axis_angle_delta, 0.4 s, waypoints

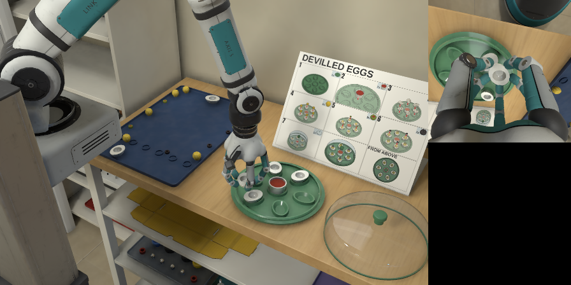R 399 -277 75, 0 1 -100, 70 72 0, 43, tips 0 -31 147, 25 -8 147, 16 22 146, -19 25 147, -25 -8 147. Base. Camera -402 -757 867, 66 47 -58, 56 -83 -4

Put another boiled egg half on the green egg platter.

position: 0.7 -9.2 -0.5; rotation: -0.02 -0.07 1.00 5.3; gripper: 2.8; thumb: 0.0 0.3 -0.1; index: -0.5 0.2 -0.2; middle: -0.3 -0.3 -0.1; ring: 0.3 -0.5 -0.2; little: 0.4 0.2 -0.2
base: 0.0 0.0 0.0
